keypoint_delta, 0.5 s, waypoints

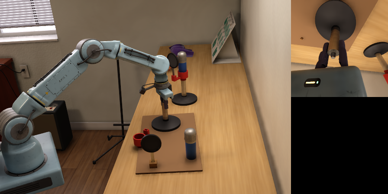R 11 738 1449, 1 100 1, -37 0 93, 25. Base. Camera 851, -4 43 90, 100 10 0

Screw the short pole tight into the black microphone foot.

R512501496461500517539500482 B500500500
